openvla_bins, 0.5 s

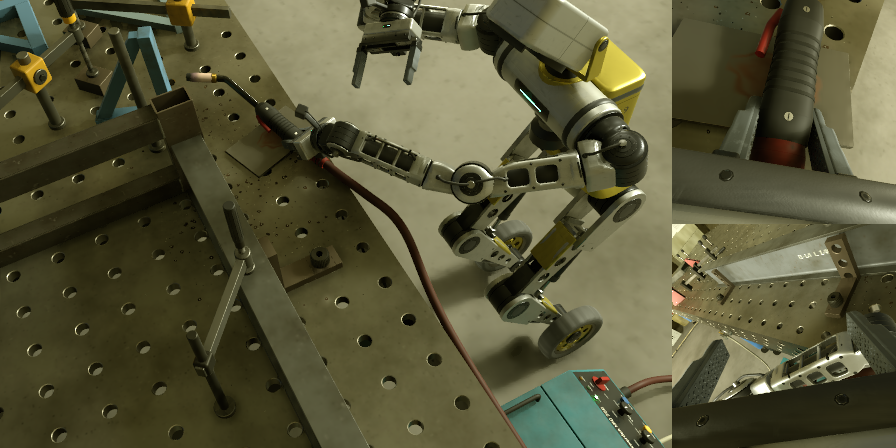R 92 -290 1509, -22 95 -24, -82 -5 57, 110. L -98 -203 1789, -55 -9 83, 71 -58 40, 41. Camera 1354, -6 -58 -81

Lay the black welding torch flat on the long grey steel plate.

128 128 128 128 128 128 255 128 128 129 128 128 128 132
